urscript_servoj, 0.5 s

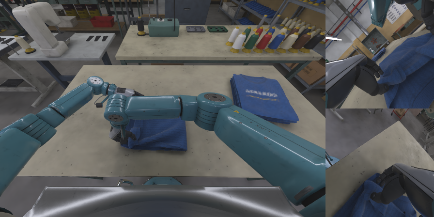R joints 74 -13 -89 81 64 -79 4, 327 153 43, 1 -40 -92, 0 92 -40, 31, tips 15 23 124, 21 70 125, 4 70 125. L joints 57 36 -56 65 124 -67 -88, 524 134 52, -1 -47 -88, 0 88 -47, 32, tips 15 -23 124, 21 -70 126, 4 -70 125. Torso joints 286. Base. Head 0 54. Camera 149 0 531, 58 0 -81, 0 -100 0
servoj([1.2843, -0.2299, -1.5616, 1.4133, 1.1203, -1.3790, 0.0620]) # right
rq_move(171) # right
set_thumb([0.015, 0.023, 0.124]) # right
set_index([0.021, 0.070, 0.125]) # right
set_middle([0.004, 0.070, 0.125]) # right
servoj([0.9951, 0.6251, -0.9786, 1.1418, 2.1651, -1.1756, -1.5305]) # left
rq_move(170) # left
set_thumb([0.015, -0.023, 0.124]) # left
set_index([0.021, -0.070, 0.126]) # left
set_middle([0.004, -0.070, 0.125]) # left
set_torso([0.286])
set_base([0.000, 0.000, 0.0000])
set_head([-0.0002, 0.9480])

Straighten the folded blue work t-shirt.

servoj([1.2746, -0.1498, -1.5337, 1.5214, 1.1098, -1.3435, 0.0754]) # right
rq_move(63) # right
set_thumb([0.015, 0.001, 0.125]) # right
set_index([0.021, 0.092, 0.126]) # right
set_middle([0.004, 0.092, 0.125]) # right
servoj([1.0333, 0.6411, -1.0239, 1.2174, 2.0857, -1.1319, -1.4326]) # left
rq_move(63) # left
set_thumb([0.015, -0.001, 0.124]) # left
set_index([0.021, -0.092, 0.126]) # left
set_middle([0.004, -0.092, 0.125]) # left
set_head([-0.0017, 0.9483])
